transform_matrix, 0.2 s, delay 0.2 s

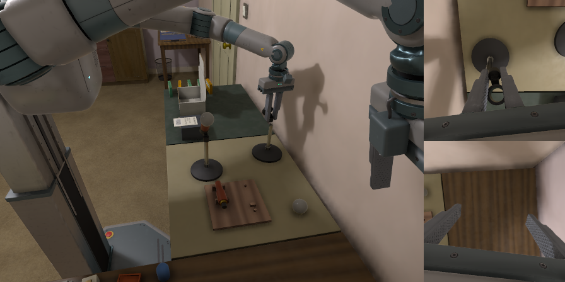R 601 -575 1231, 27 -10 -96, -24 -97 3, 128. L 730 104 980, -1 0 -100, -99 -12 1, 23. Base. Camera 320 -722 1494, 16 80 -58, 98 -20 0
right matrix: 0.932 -0.241 0.271 0.601 -0.222 -0.970 -0.099 -0.575 0.286 0.032 -0.958 1.231; gripper: 0.128
left matrix: 0.120 -0.993 -0.010 0.730 -0.993 -0.120 -0.004 0.104 0.003 0.010 -1.000 0.980; gripper: 0.023
base: 0.000 0.000 0.000

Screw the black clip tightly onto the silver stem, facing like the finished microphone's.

right matrix: 0.932 -0.241 0.270 0.601 -0.222 -0.970 -0.099 -0.575 0.286 0.032 -0.958 1.231
left matrix: 0.130 -0.992 0.001 0.742 -0.992 -0.130 0.003 0.113 -0.003 -0.001 -1.000 0.975; gripper: 0.000
